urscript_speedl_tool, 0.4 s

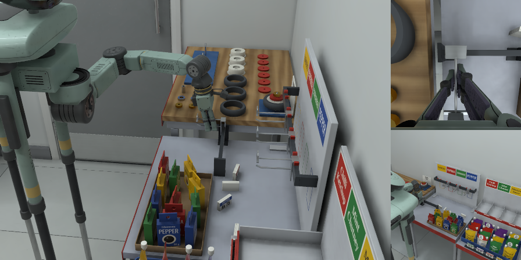R 59 833 1386, 20 98 -2, -12 0 -99, 3. Base. Camera 918, 0 52 85, 100 0 0

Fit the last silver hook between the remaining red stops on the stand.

speedl(in_tool([0.125, 0.043, -0.149, 0.00, 0.00, 0.00]), a=5)
rq_move(254)
set_base([0.000, 0.000, 0.000])
